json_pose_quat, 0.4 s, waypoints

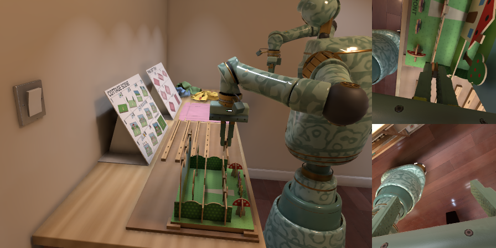R 283 -384 231, -1 0 -100, 0 -100 0, 110. L 315 454 148, 1 -1 -100, 96 29 0, 9. Base. Camera 143 1210 461, 35 -88 -32, -92 -39 3
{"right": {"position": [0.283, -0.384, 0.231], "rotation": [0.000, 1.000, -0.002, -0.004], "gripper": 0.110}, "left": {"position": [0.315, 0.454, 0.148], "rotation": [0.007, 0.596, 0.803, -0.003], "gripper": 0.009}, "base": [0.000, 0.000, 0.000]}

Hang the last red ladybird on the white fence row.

{"left": {"position": [0.310, 0.471, 0.116], "rotation": [-0.001, 0.597, 0.803, 0.001], "gripper": 0.000}}
